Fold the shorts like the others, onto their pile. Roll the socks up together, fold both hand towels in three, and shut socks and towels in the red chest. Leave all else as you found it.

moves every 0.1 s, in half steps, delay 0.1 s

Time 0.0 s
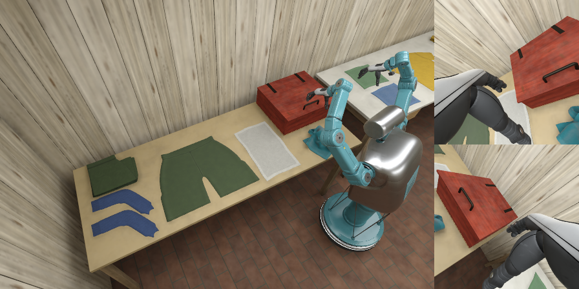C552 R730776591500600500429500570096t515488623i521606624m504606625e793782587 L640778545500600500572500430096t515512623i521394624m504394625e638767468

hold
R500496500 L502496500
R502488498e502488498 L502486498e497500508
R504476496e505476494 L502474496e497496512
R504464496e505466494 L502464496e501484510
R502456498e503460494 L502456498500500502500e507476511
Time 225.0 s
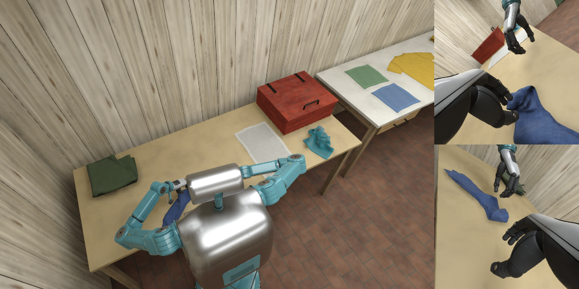C552 R494854448489599495408491539050t515514624i521579626m504580626e593793446 L437853444511599511428515432023t515472624i521434625m504434625e380814361

L513498511480500520500
L511498509484500517500
L509500507489500511500
L504500504493500505500
L502500502498500502500
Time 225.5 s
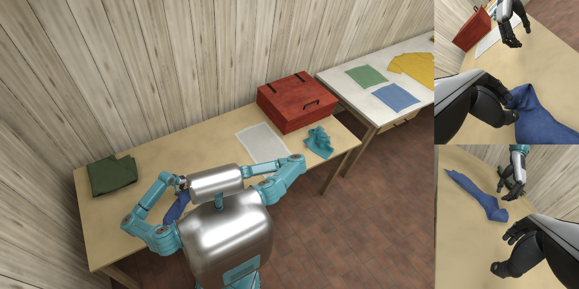C552 R494854448489599495408491539050t515514624i521579626m504580626e593793446 L440852446495600495427493432023t515472624i521434625m504434625e384811374

hold
hold
Li500499500
Lt515495500i501489501m500495502
Lt538477492i502461498m499472505
Lt548459477i504440485m500440496
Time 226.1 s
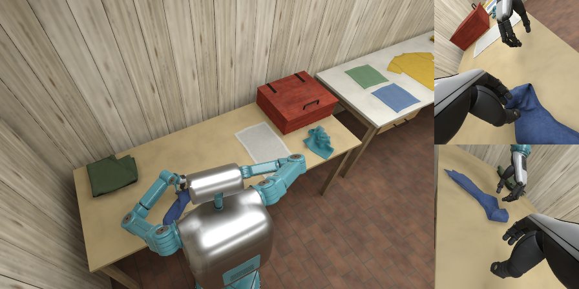C552 R494854448489599495408491539050t515514624i521579626m504580626e593793446 L440852446494600494427491432026t525469625i522427626m504430627e385811375

Lt534446462i504443475m500430481
Lt503444456i503467479m501445472
Lt489463470i501485488
Lt487483487i501491491
Lt492496499
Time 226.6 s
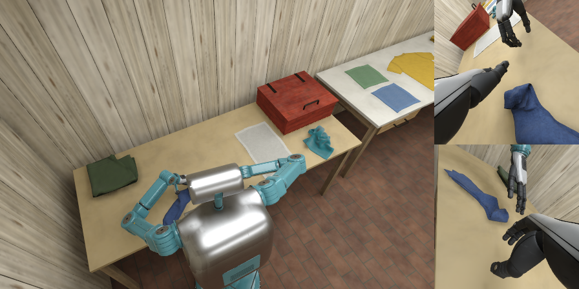C552 R494854448489599495408491539050t515514624i521579626m504580626e593793446 L440852446494600494427491432029t560399575i526360601m504349604e385811375

L502500500m500499499
L513506507502500496500m500499499
L529512515505502492500t500499500
L544520524505504486500
L553526531506506482500
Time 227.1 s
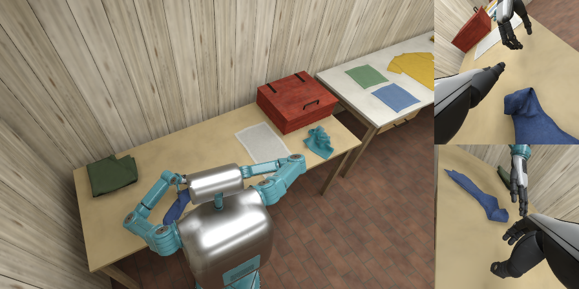C552 R494854448489599495408491539050t515514624i521579626m504580626e593793446 L444854449498600496427496432030t556396575i527356596m504347602e386812376

L555530531508506481500
L552532529510506481500
L546530526510506481500
L542530524508506481500
L536532521508504481500
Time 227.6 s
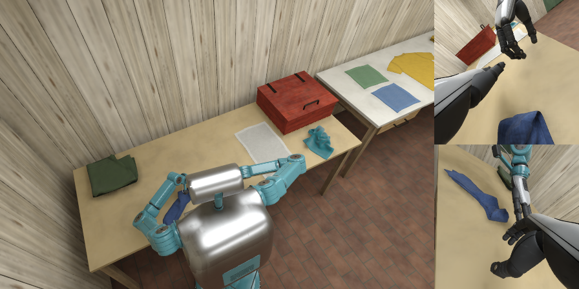C552 R494854448489599495408491539050t515514624i521579626m504580626e593793446 L458862456516599502424513437030t556396574i527356596m504347602e396819380

L531534517508504481500
L525534514508506481500
L519534512508506481500
L513534509508504479500
L511534507506504476500
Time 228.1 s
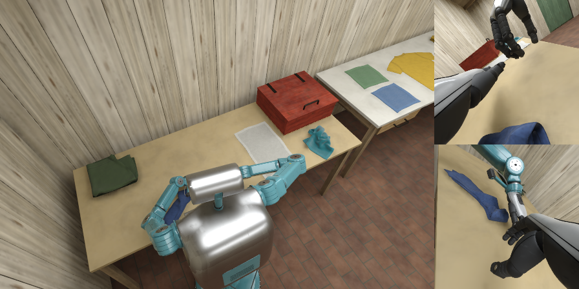C552 R494854448489599495408491539050t515514624i521579626m504580626e593793446 L466871461534594507425531442030t556396574i527356596m504347602e404825380

L508536505506504476500
L504538502506504478500
L502538500503502486500
L500532500
L500518500
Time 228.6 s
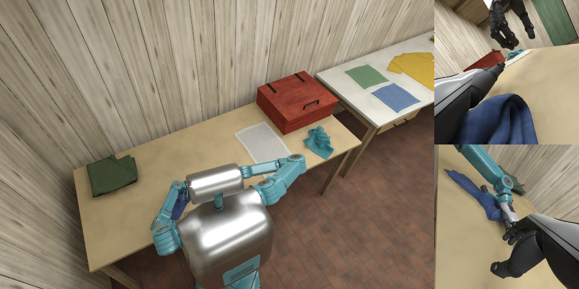C552 R494854448489599495408491539050t515514624i521579626m504580626e593793446 L469880462550586509430547445030t556396574i527356596m504347602e414829380

hold
hold
hold
L488500495
L477502488500498502500
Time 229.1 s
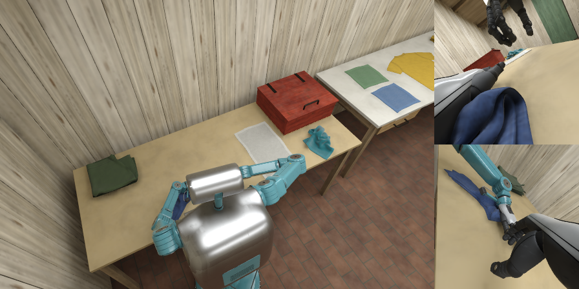C552 R494854448489599495408491539050t515514624i521579626m504580626e593793446 L469882461550586509430546445030t556396574i527356596m504347602e415830380

L471502485
L473502484500498500500
L473502484500498500500e476502482
L473502484500498500500
L471502485500496500500
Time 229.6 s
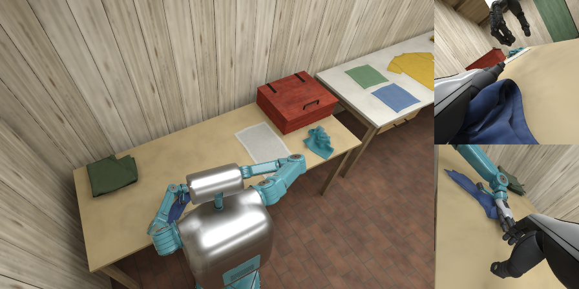C552 R494854448489599495408491539050t515514624i521579626m504580626e593793446 L461882457549587510431546444030t556396574i527356596m504347602e410831376

L471502483
L473502484500498500500
L475504484500498500500
L485504491
hold
